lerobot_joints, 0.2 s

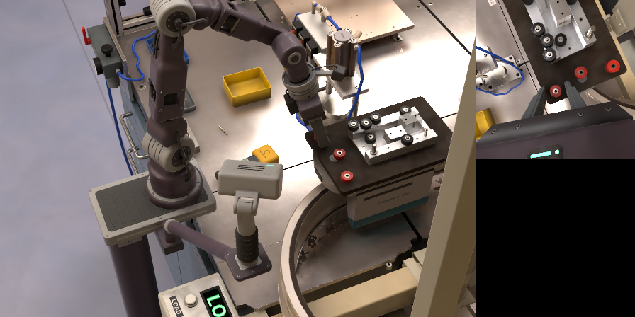R joints -21 3 -24 124 -1 37 10, 435 -65 207, 28 -5 -96, -20 -98 -1, 43. Camera -138 -1146 1457, 22 64 -74, 93 -37 -4
{"j1.pos": -21.5, "j2.pos": 3.4, "j3.pos": -24.1, "j4.pos": 123.6, "j5.pos": -1.4, "j6.pos": 37.2, "j7.pos": 10.1, "grip.pos": 39}

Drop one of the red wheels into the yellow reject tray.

{"j1.pos": -21.5, "j2.pos": 3.4, "j3.pos": -24.1, "j4.pos": 123.6, "j5.pos": -1.4, "j6.pos": 37.2, "j7.pos": 10.1, "grip.pos": 3}
